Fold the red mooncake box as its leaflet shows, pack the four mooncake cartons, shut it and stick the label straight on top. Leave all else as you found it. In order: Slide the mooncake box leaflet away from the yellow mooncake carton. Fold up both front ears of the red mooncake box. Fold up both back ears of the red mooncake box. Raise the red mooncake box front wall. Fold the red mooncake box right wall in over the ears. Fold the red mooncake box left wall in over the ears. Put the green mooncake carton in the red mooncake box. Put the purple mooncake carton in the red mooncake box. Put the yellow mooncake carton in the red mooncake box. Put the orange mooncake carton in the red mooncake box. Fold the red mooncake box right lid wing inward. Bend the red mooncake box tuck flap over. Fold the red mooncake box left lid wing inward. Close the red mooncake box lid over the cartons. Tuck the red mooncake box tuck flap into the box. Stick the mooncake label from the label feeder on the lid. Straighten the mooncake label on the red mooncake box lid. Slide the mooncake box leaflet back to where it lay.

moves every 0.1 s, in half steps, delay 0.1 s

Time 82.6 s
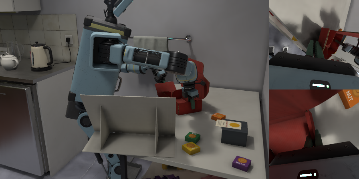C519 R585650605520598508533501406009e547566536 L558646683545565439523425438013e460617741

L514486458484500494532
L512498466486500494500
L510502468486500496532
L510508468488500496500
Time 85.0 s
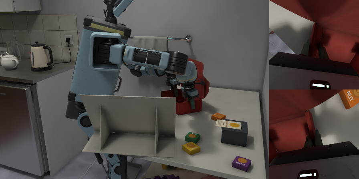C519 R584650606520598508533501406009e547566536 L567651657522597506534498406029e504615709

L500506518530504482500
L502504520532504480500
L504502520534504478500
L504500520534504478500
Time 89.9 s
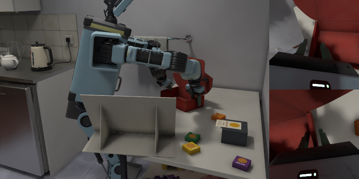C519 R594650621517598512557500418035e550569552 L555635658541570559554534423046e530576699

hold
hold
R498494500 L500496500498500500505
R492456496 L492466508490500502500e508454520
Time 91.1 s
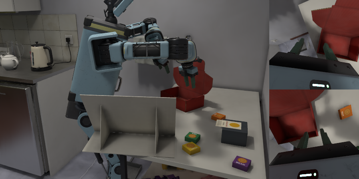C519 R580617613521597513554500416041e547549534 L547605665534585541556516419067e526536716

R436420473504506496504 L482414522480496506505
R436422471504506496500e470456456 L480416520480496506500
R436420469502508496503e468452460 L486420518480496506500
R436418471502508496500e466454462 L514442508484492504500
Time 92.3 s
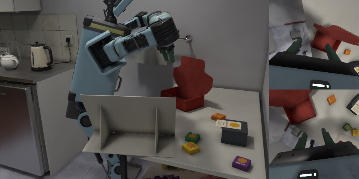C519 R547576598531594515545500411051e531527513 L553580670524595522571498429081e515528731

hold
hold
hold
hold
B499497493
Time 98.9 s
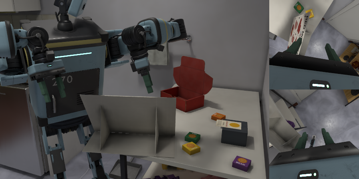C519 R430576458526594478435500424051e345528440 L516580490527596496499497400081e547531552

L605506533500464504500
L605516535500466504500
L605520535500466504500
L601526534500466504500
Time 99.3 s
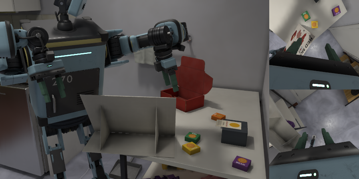C519 R430576458526594478435500424051e345527440 L539583498524597503525496403081e552535566

L594536535500468504500e510522548
L590550539498468502500e508522547
L582558540498466502500
L569572543500466504500
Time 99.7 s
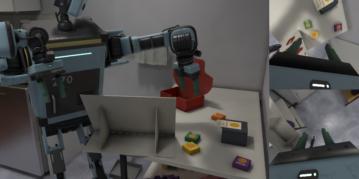C519 R430576458526594478435500424051e345528440 L559592505520598507548497413081e555541577

L555584543500468504500
L535594542500470504500
L519600543500472502500
L503604541500474502500e501528526
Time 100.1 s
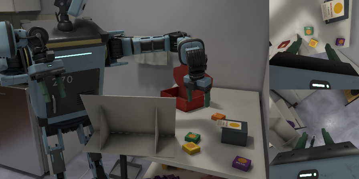C519 R430576458526594478435500424051e345528440 L569610515514598511568499427081e556549584

L492602537498476502500e499524522
L484598534498480502500
L484588530498482502500
L487560521500488502500
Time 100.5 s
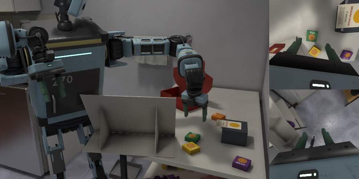C519 R430576458526594478435500424051e345527440 L567632522510599513579500439081e556555589

L495526509
L498506502
hold
hold
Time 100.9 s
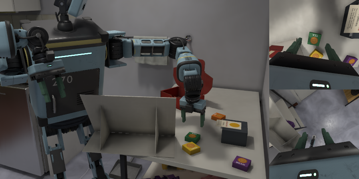C519 R430576458526594478435500424051e345528440 L566638524509599513582500442081e556557590

L500500500
L500506500500500500497
L499532494500498500500
L497560490500498500497
L497568492
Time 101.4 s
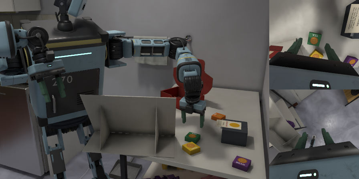C519 R430576458526594478435500424051e345528440 L566640524509599513582500443078e556558589

L500562498500500500497e499516476
L502552502e500512482
L503544506e499512488
L502528504
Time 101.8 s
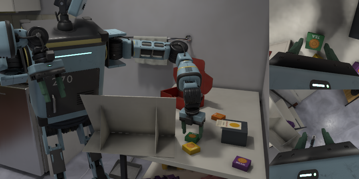C519 R430576458526594478435500424051e345527440 L566654523509599513582500443072e556562583

L502506498
hold
L500500502500500500496
hold
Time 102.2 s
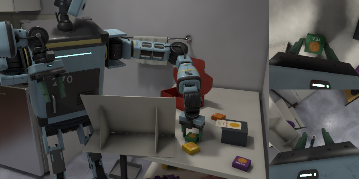C519 R430576458526594478435500424051e345528440 L566657524509599513582500443072e556564582

L502500500500500500496
hold
L500500500500500500496
hold
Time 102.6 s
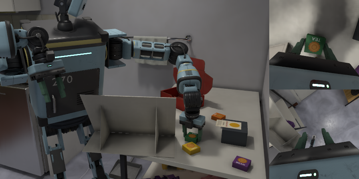C519 R430576458526594478435500424051e345528440 L567657524509599513582500443064e556564583

L500500500500500500496
hold
L500500500500500500496
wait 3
L498454502
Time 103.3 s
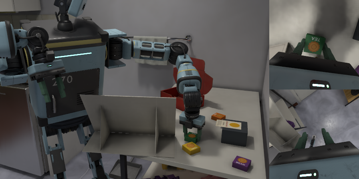C519 R430576458526594478435500424051e345528440 L566657524509599513582500443057e556564583

L497414510
L499434546500502500500
L499484591502504500500
L499512611502506500500
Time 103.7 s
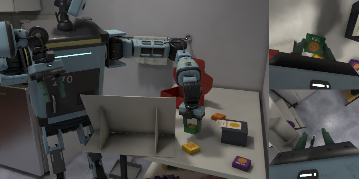C519 R430576458526594478435500424051e345527440 L566645528509599513582500442057e555560591

L496516614500506500500
L489514611500506500500
L479510610502508500500
L469506609502508498500
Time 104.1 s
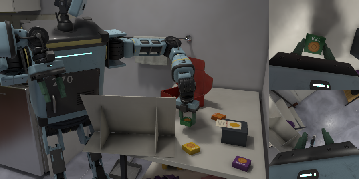C519 R430576458526594478435500424051e345528440 L565648552510599513579500439057e550559613

L459500604502510498500e444492598
L450490599502510500500e434492595
L442480594502512500500e425486592
L441468590502512498500e415478589
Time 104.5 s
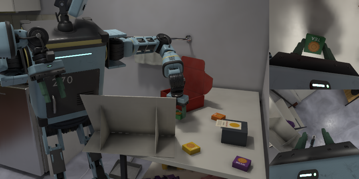C519 R430577458525594478435500424051e345528440 L557648574512598513574500433057e537557634

L443464592504512498500e403474585
L459454592502514500500e390464579
L476454596502514500500e385454567
L496458600502510500500e389450551
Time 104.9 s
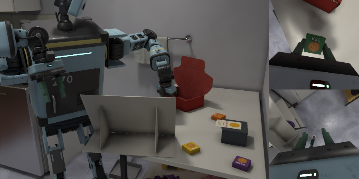C519 R430576458526594478435500424051e345528440 L545640594515598513567499426057e516551653

L516460603502510498500e399450536
L532466603502508498500e419458523
L542472602502508498500e440466513
L551478599500506500500e461476505
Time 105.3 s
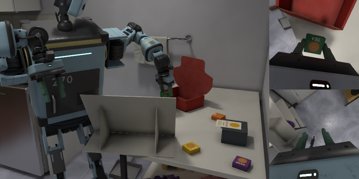C519 R430576458526594478435500424051e345528440 L548632616517598513561500421057e494541661

L553480597500506500500e475484503
L554482591500506498500e488492501
L549486582502504498500e496498502
L532492554
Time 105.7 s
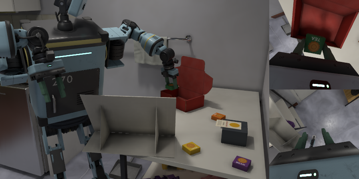C519 R430576458526594478435500424051e345527440 L559627637518598512558500418057e488537662

L517496524500502500500
hold
L502498500
hold
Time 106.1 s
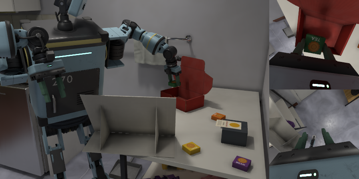C519 R430576458526594478435500424051e345528440 L563626645518598512556500417057e488538662

hold
L524522519
L550546536
L554562537
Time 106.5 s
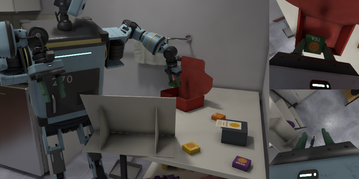C519 R430576458526594478435500424051e345527440 L565628646518597513556500417057e490539661

L545570532
L528578521502500498500e539548493
L515582512e531548492
L507568505
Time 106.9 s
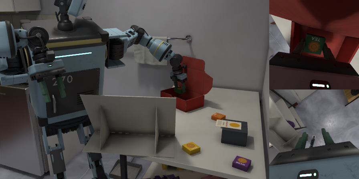C519 R430576458526594478435500424051e345527440 L575643653518598513557500418057e501548660

L506548503
L504534502
L503528504500500500513
L502516502
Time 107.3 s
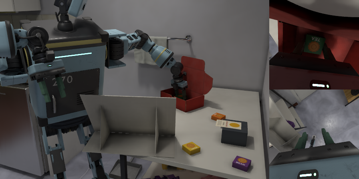C519 R430576458526594478435500424051e345528440 L576655654519597513557500418057e506554658

hold
hold
hold
hold
hold
